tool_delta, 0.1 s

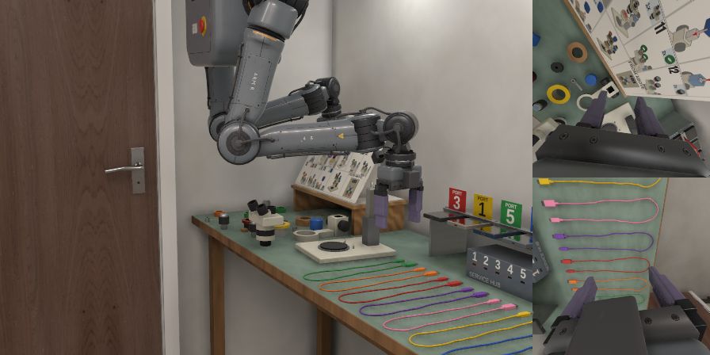R 295 334 1464, 0 100 0, -82 0 -57, 94. L 234 264 2137, 21 98 7, 94 -18 -27, 50. Base. Camera 528, 0 16 99, 100 0 0

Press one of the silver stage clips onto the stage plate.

R500500500 L537472517506497483500 B500500500
